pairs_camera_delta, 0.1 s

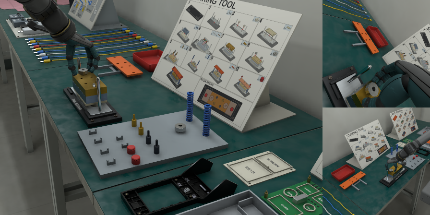R -215 -103 1035, -1 91 41, 72 -28 63, 35, tips 13 16 104, 18 63 105, 3 63 105. Base. Camera 434, 1 -91 -42

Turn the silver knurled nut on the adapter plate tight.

position x=+1 y=+0 z=-1 rotation rx=+0.7 ry=-23.6 rz=-10.9 grip=+1 thumb thumb_x=+0 thumb_y=+0 thumb_z=+0 index index_x=+0 index_y=+0 index_z=+0 middle middle_x=+0 middle_y=+0 middle_z=-1 | base forward=+0 left=+0 turn_left=+0.0
